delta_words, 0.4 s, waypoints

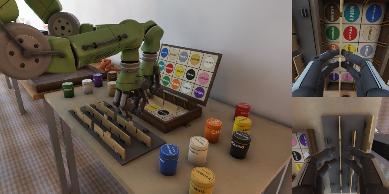R -47 320 611, 0 100 -1, -77 0 -64, 18, tips 18 -18 147, 18 17 146, -18 17 146, -18 -17 146. L 11 329 804, -4 100 1, 78 2 63, 0, tips 18 7 146, 18 -7 146, -18 -7 146, -18 7 146. Base. Camera 1189, 0 39 92, 100 -1 0

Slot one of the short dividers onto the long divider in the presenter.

R left 1 down 33 away 1 tipaway 0 close 1t500502500i500499500m500499500r500501500 L down 7t500485492i500522488m500523488r500478488 B500500500
